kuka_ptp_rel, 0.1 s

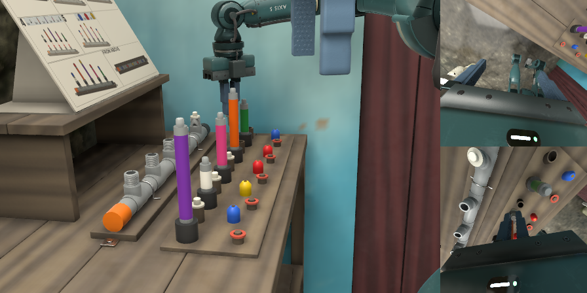R joints 113 79 -118 96 -86 84 -104, 415 -473 116, 0 0 -100, -88 -48 0, 11. L joints 128 54 -98 112 -60 102 -120, 367 225 320, 0 0 -100, 0 -100 0, 110. Torso joints 359. Base. Camera 453 629 365, -1 -96 -29, -100 2 -4

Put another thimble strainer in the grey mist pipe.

R: PTP_REL {A1 -0.40, A2 -3.55, A3 1.06, A4 -4.00, A5 1.52, A6 0.76, A7 -0.69}
R: GRIP(9.3)
